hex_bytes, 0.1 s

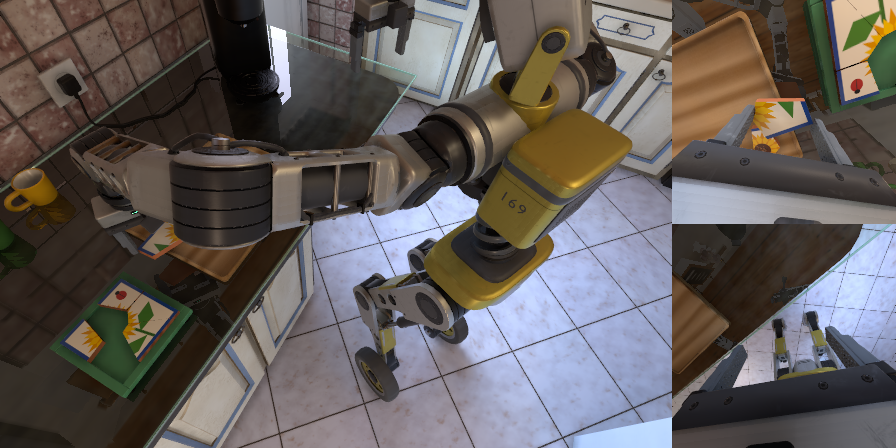R 101 423 727, 0 100 0, 81 0 59, 110. L -313 583 377, 0 100 0, -87 0 -49, 79. Base. Camera 1551, 2 82 58, 100 -3 0

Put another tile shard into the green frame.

8008008008008008000008DB91E7FE8097FA5675AB800800800
